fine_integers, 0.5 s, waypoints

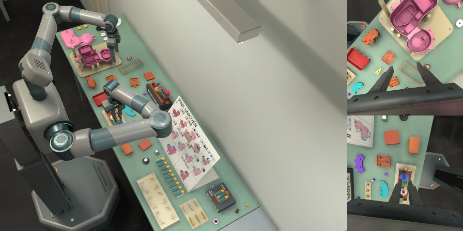R 381 -32 915, 0 0 -100, -100 0 0, 21. L 556 410 939, -1 0 -100, 56 83 -1, 82. Base. Camera 101 -1072 2421, 31 49 -81, 88 -48 4
38092,-3213,91506,-22194,22203,-10,2143,55569,40992,93873,-9259,-29943,114,8246,0,0,0

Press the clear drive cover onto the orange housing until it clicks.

40083,-17327,93707,-22182,22212,-27,2143,64610,39000,88811,2350,-31314,51,8246,-19,-55,-3
